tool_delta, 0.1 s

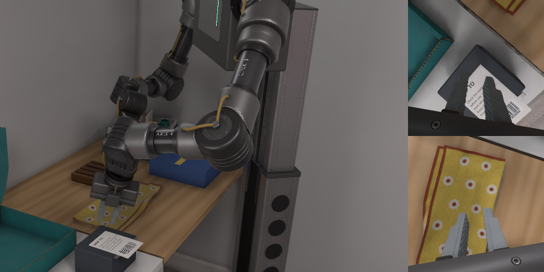R -227 672 1408, -18 91 -36, -97 -22 -6, 22. L -199 673 1113, -23 95 19, 97 22 8, 22. Base. Camera 1560, 3 36 93, 100 -7 0

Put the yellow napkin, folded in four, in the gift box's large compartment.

R495500503489512491514 L516506505502500493514 B500500500
